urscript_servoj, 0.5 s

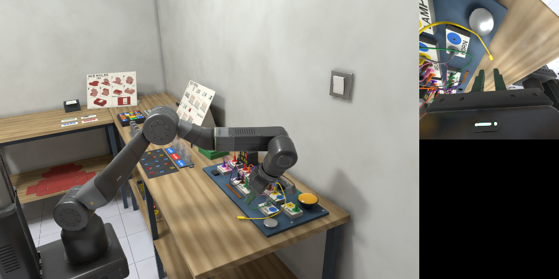R joints 30 56 37 18 111 39, 577 -298 896, -20 45 -87, -91 -41 1, 20. Torso joints 314. Base. Camera 52 -1012 1483, 44 81 -38, 87 -49 -6
servoj([0.5244, 0.9723, 0.6442, 0.3084, 1.9369, 0.6777])
rq_move(208)
set_torso([0.314])
set_base([0.000, 0.000, 0.0000])

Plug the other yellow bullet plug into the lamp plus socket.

servoj([0.5091, 1.0293, 0.6772, 0.2855, 1.9433, 0.5340])
rq_move(215)
set_base([0.000, 0.000, 0.0001])
